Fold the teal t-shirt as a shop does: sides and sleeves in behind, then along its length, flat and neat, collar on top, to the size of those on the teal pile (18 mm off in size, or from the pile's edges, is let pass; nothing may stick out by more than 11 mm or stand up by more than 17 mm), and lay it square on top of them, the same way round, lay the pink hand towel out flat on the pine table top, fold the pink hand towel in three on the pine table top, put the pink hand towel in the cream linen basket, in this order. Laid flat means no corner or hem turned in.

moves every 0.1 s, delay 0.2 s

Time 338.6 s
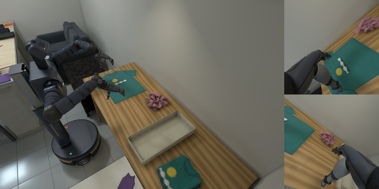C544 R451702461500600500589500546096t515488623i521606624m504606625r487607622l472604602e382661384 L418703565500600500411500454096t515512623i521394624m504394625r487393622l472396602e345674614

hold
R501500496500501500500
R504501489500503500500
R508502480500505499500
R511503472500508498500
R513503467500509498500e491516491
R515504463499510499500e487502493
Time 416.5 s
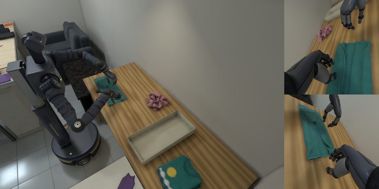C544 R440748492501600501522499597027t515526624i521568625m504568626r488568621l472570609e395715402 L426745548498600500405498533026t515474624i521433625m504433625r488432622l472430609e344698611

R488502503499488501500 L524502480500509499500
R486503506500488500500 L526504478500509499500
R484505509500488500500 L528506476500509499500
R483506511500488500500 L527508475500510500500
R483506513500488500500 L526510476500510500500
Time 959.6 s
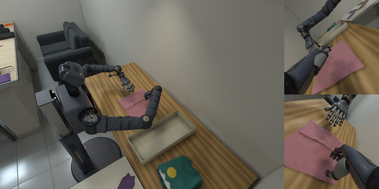C544 R517750493503600495448506585044t515517624i521576626m504576625r487576622l473578609e507704402 L463749527515597481442524577030t555396574i527357596m504347602r483355597l460378585e366714566

hold
Lt502501501i500501502
Lt516514509i499507509m500505505r500501501
Lt522542526i497516516m500514512r501509509l501502503
Lt506570542i495531523m500530519r503517515l505507509
Lt466588542i496530519m500539517r504524517l509513514
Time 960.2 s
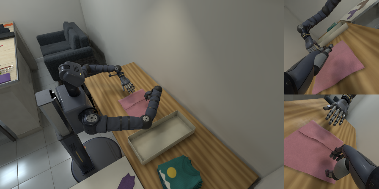C544 R517751493503600495448506585044t515517624i521576626m504576625r487576622l473578609e507705402 L463749527515597480442525577033t565403579i526360602m504350605r483356598l460378585e366714566

Lt445576525r503527515l510515513
Li499509504m500516504r502521509
Lt477524497m500506501r501512505l503506504
Lt488509497
R500499501 L500500497t492494500i500507502m499508500r500508501l501506503
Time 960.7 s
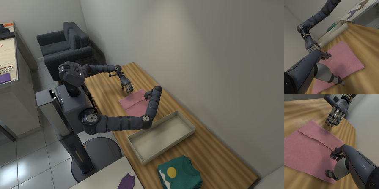C544 R517751493503600495448506585044t515517624i521576626m504576625r487576622l473578609e507704402 L463749527515597480442525577096t524506625i521393624m505392625r487391621l471394601e366714566

R502499501 L501499492t495484501i500512501m499512500r500513500l501508505e502496501
R505500502 L502499486501499501500t498484501i500512501m500512500
R508501502501499501500 L503500480502499502500t500488500i500510500m500511500r500511500l501508504
R509501503502499501500 L504500474502499502500t500489500i500511500m500512500r500512500l501506503
R510501503 L505500470502498501500t500488500i500511500m500512500r500512500l501508502
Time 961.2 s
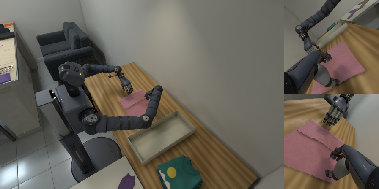C544 R518750494503600495448506585044t515517624i521576626m504576625r487576622l473578609e507704403 L464749522514597481441523577074t515495625i521407626m504406625r487405622l472403606e367713566

R510502504501500501500 L506500468502498501500t500494500i500510500m500512500r500512500l500510501
R509502504502500501500 L507499469502498502500t500497500i500504500m500505500r500505500l500512501
R508503503502499501500 L508499469502498502500t500498500i500505500m500505500r500505500l500505500
R509503503 L509500469502498502500t500496499i500503499m500502499l500504500
R508503503501499501500 L510500470502498502500t500501500i500502500m500502500r500502500l500501500e525497495
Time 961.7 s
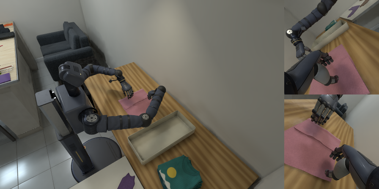C544 R524751496501600498447502585044t515517624i521576626m504576625r487576622l473578609e506706407 L467749506511598486437518576049t515484625i521420626m504421626r488421622l473419609e376713565

R507502503 L511500471503498501500t500495499i500504499m500502499l500502500e527494494
R506503503502500500500 L512500471503499501500t501487498i500508499m500505499
R505503503 L514500470502499501500t500500501i500501500m500501500
R505503503501500501500 L515502469501500501500t500505501i500497501m500499501
R505504503 L516504468502500502500
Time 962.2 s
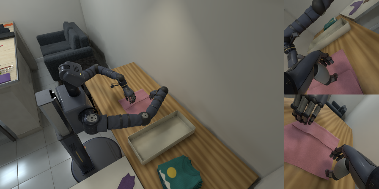C544 R528753498500600501446499584044t515517624i521576626m504576625r487576622l473578609e505707411 L473749489508599491435512575033t516475623i521428625m504426624r488423622l473421609e391711562

R505505503 L516506468
R504506503 L515508470502500501500
R503507502501500500500 L513510474502500501500
R502509501 L510512480502500501500
R501511501 L507515486
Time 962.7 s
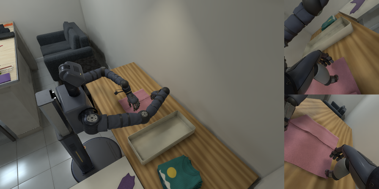C544 R530756499498600502446498584044t515517624i521576626m504576625r487576622l473578609e504708415 L482753473504600494434507575044t515483625i521424626m504424625r488423622l473421609e409713553

R500514501e499504502 L505520491e507506492
R499516500e499504501 L504521495501500500500e504507494
R500514500 L502518497e502508495
R500510500 L501514498
R500505500 L500507500500500500500
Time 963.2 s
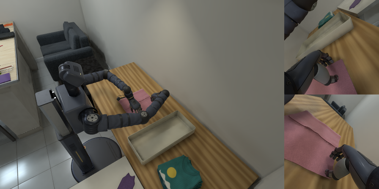C544 R530763500498600502446497584044t515517624i521576626m504576625r487576622l473578609e503710416 L486763467503600497434504575044t515483625i521424626m504424625r488423622l473421609e416716547

hold
hold
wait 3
R499499500
hold
hold
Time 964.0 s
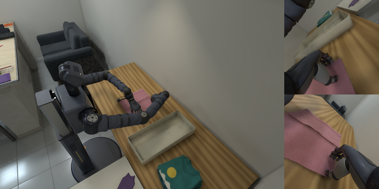C544 R530765500498600502446497584044t515517624i521576626m504576625r487576622l473578609e503712416 L486765466503600497434504575044t515483625i521424626m504424625r488423622l473421609e416718546

R501502499502500502500 L500502500
R501504499504500503500 L500504500499500500500
R500505499 L500504499
R500504499 L500503500
R500502500 L499503500
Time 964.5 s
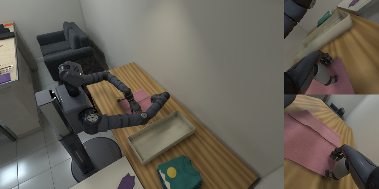C544 R530766500496600506446493584044t515517624i521576626m504576625r487576622l473578609e503713416 L486766466503600496434505575044t515483625i521424626m504424625r488423622l473421609e416719546

R500502500 L499503500
L500501500
hold
hold
R500501501 L500501500
R500502501 L500502500
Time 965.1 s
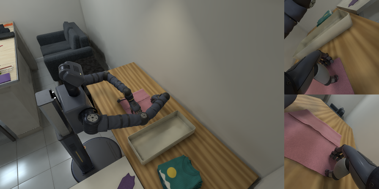C544 R530767500496600506446493584044t515517624i521576626m504576625r487576622l473578609e502714416 L486767466503600496434505575044t515483625i521424626m504424625r488423622l473421609e415719546

R499503500
Rt500501500 L500502500
R500503500t500501500 L500503500
R500504500
Rt500501500 L500503500t500499500
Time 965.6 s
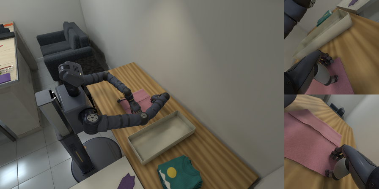C544 R530768500496600506446493584045t515517624i521576626m504576625r487576622l473578609e502714416 L486768466503600496434505575044t515483625i521424626m504424625r488423622l473421609e415720546

R500504500
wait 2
Rt500505500i500494499m500495500r500495500l500495500 Lt500495500i500506500m500505500r500505500l500505500
R500505501
Ri500494500m500495500r500495500l500495500 L501504500i500506500m500505500r500505500l500505500
Rt500505500i500496500m500495500r500495500l500495500 Lt501495500i500506500m500505500r500505500l500505500
Ri500496500m500495500r500495500l500495500 Lt501495500i500506500m500505500r500505500l500505500
Rt501505500i500495500m500495500r500495500l500495500 Li500507500m500506500r500505500l500505500
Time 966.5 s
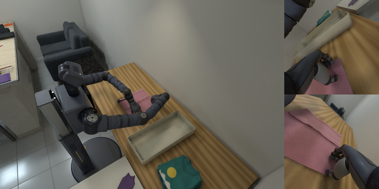C544 R530768500496600506446493584038t515519624i521571625m504571625r487572622l473574609e502714416 L485768466503600496434505575037t514481625i521429626m504429625r488428622l473426609e416720546

R500505500t501506500i500496500m500495500r500494500l500495500 L500503500t501494500i500507500m500506500r500506500l500505500
Ri500496500m500495500r500494500l500495500 Lt500493500i500507500m500506500r500505500l500505500
Rt500506500i500495500m500495500r500494500l500495500 Lt501493500i500507500m500506500r500506500l500505500
Rt500507500m500495500r500494500l500495500 Lt500493499i500507499m500506499r500506500l500505500
Rt500507500i500495500m500495500r500494500l500495500 L500504500t501492499i500508499m500506499r500506500l500505500
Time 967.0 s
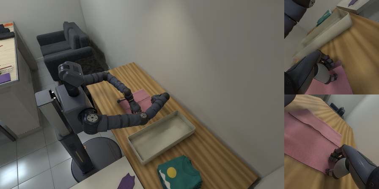C544 R530768500497600506446493584028t515522625i521564625m504564625r487563622l472566609e502714416 L485768466503600496434505575024t515477625i521439626m504437626r488436622l472434609e416720546

Rt500507500i500495500m500495500r500494500l500495500 Li500507500m500505500r500506500l500505500
Rt500508500i500495500m500495500r500494500l500495500 Lt501494500i500506500m500504500r500506500l500505500
Rt500508500i500495500m500495500r500494500l500495500 Lt500495500i500506499m500505500r500506500l500505500
Rt500508499i500494500m500495500r500494500l500495500 L500504501t500495500i500505498m500505500r500506500l500505500
Rt500504499i500493500m500495500r500495500l500495500 Lt500493500m500505500r500506499l500505500
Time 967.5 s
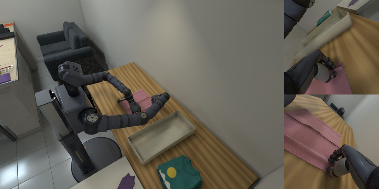C544 R530768500496600506446493584014t515528625i521557626m504556625r487554622l472558609e502714416 L485768466503600496434505575007t515469624i521448626m504445625r488445622l472442609e415720546

Ri500492499m500494500l500494500 Lt500498500m500506500l501506500
Rt500505499m500497500 Lt502483495i499509497m501504498
Rt502520495i499489496m500497498 Lt504468487i498517493m501508495r500501500
R501506501t504534486i498483492m500494495 Lt506458478i497523489m501511493
Rt506542479i497478489m501491494
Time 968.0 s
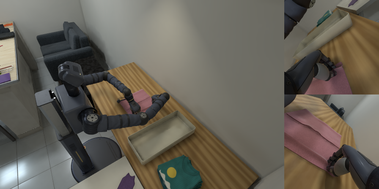C544 R530768500496600506446493584005t515531625i521552626m504549626r487547622l472550609e502714416 L485768466503600496434505575002t515468625i522451625m504450626r487452621l472450610e415720546

Rt505533481 Lt506459478
Rt505529484 Li497522488
R500504500m498493496 Lt506459478m502511494
hold
R500505500t505528483i496479489 L500505500t506459479
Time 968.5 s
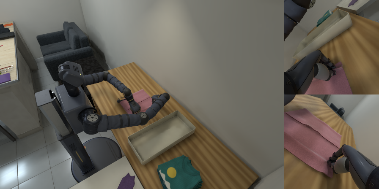C544 R530768500496600506446493584000t516546621i522549625m507546624r487547622l472549609e502714416 L485768466503600496434505575000t514466625i521451625m503451625r487453622l473451609e415720546

Ri496478489m499492496
L500504500
hold
Rt504529483
R500506500
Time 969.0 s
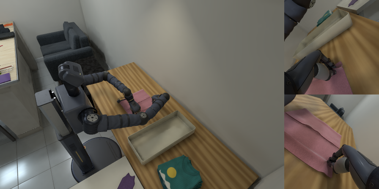C544 R530768500496600506446493584000t516546622i522549625m507546624r487547622l472549609e502714417 L486768466503600496434505575000t515465625i522451625m505451625r487453622l473451609e415720546

hold
hold
R500505500
hold
L500505500
R500506499
L500504500
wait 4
R500501500t504525486i496483491m498494496r500503500l500503500 Li496523488
R500497500t501505497i498498498m498508501r500511501l498511502
R500494500t500480503i499520501m499521502r498525500l499523501
R500491500t500469504i500527501m500529502r499526500l501526500
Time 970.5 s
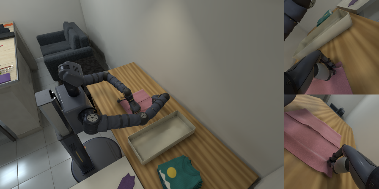C544 R530768500496600506446493584000t515546622i523549625m506546624r487547622l472549609e502714416 L486768466503600496434505575000t515465625i522451625m505451625r487453622l473451609e415720546

R501492499i500521500m499522502r501518499
R501495499t500485500i499512499m499513500r502509499l501510498
R500498500l501504499
hold
R500501499499500500500
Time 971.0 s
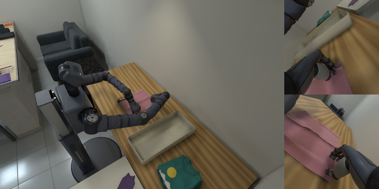C544 R530764500496600506446493584042t515518625i522575626m504574626r487576622l472578610e503713415 L486768466503600496434505575000t515465625i522451625m505451625r487453622l473451609e415720546

hold
R500501500
R500501500
R499501500
hold
R500501499
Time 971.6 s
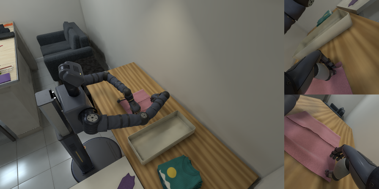C544 R530764500496600505446494584046t515517624i521577625m504577625r488578622l473580609e503713415 L486768466503600496434505575000t515465625i522451625m505451625r487453622l473451609e415720546

hold
R500503500499500499500
R500505500
hold
R501502500
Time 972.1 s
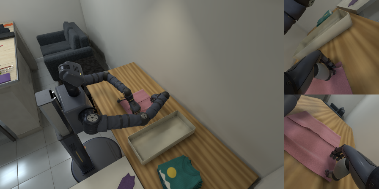C544 R530765499497600504446495584046t515517624i521577625m504577625r488578622l473580609e503713415 L486768466503600496434505575000t515465625i522451625m505451625r487453622l473451609e415720546

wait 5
R501501500
hold
hold
hold
R501502500
R502504499
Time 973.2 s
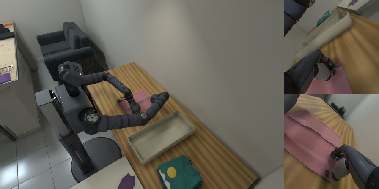C544 R530766499497600504446495584046t515517624i521577625m504577625r488578622l473580609e503714415 L486768466503600496434505575000t515465625i522451625m505451625r487453622l473451609e415720546

R501505499
R501504499
hold
hold
Rt499499501
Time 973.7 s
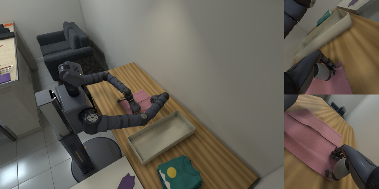C544 R530768499497600504446495584045t515517624i521577625m504577625r488578622l473580609e503714415 L486768466503600496434505575000t515465625i522451625m505451625r487453622l473451609e415720546

hold
hold
R500503500
R501504500
R501504500
Rt500498500
R501505500
hold
R501506500t499498500
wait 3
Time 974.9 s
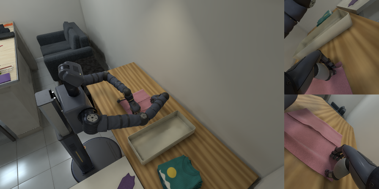C544 R530768499497600504446495584046t515517624i521577625m504577625r488578622l473580609e502714415 L485768466503600496434505575000t515465625i522451625m505451625r487453622l473451609e415720546

hold
R500505499501500501500t499504500i500495500m500495500r500495500l500495500
hold
R501506500i500495500m500495500r500495500l500495500
Rt500504500i500495500m500495500r500495500l500495500
Rt500504500i500495500m500495500r500495500l500495500
Rt500505500i500495500m500495500r500495500l500495500
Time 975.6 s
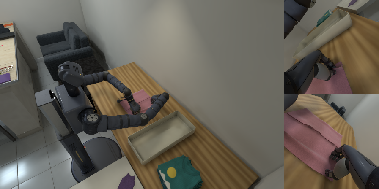C544 R530768499497600504446495584040t515518624i521572625m504573625r488573622l473575609e503714415 L485768466503600496434505575000t515465625i522451625m505451625r487453622l473451609e415720546

Ri500495500m500494500r500495500l500495500
R500505500t500506500i500495500m500494500r500495500l500495500
Rt500506500i500495500m500494500r500495500l500495500
Rt500506500i500495500m500494500r500495500l500495500
R500506501t500507500i500494500m500494500r500495500l500495500
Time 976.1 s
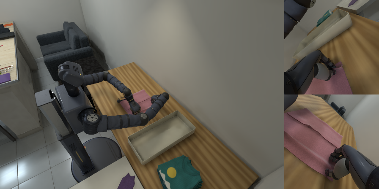C544 R530768499497600504446495584030t515520625i521565626m504565626r488565622l473567609e503714415 L485768466503600496434505575000t515465625i522451625m505451625r487453622l473451609e415720546

Rt500507500i500494500m500494500r500495500l500495500
Rt500507499i500494499m500493499r500495500l500495500
Rt500508499i500494499m500493499r500495500l500495500
Rt500507500i500494500m500494500r500495500l500495500
Rm500494500r500495500l500495500
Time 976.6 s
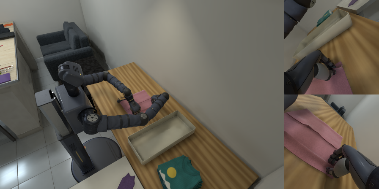C544 R530768499497600504446495584016t515526625i521557626m504557626r488557622l472559609e502714415 L485768466503600496434505575000t515465625i522451625m505451625r487453622l473451609e415720546

Rt501501500i500495500m500494500r500495500l500495500
Rt501506499i500497499m500497498r500494500l500494500
Rt502521494i499490496m500494496
R501507499t504535486i498484492m501490494
Rt506544479i498481490m501489494
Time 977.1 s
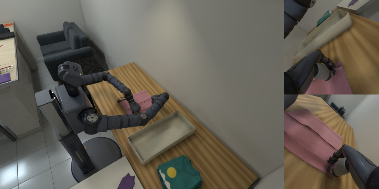C544 R530768499497600505446494584008t514528625i521550626m504551627r488550622l472551609e502715415 L485768466503600496434505575000t515465625i522451625m505451625r487453622l473451609e415720546

Rm501490495
hold
hold
Ri498479490
Rm497489495
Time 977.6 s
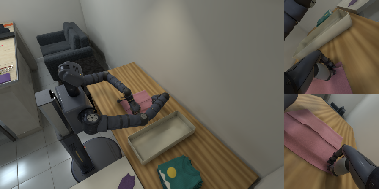C544 R530768499497600505446494584001t515533624i521549625m508549625r488547622l472549609e503715415 L485768466503600496434505575000t515465625i522451625m505451625r487453622l473451609e415720546

hold
R500506500t506542479i498479489m498489494
Rm500488494
Ri498478489
hold
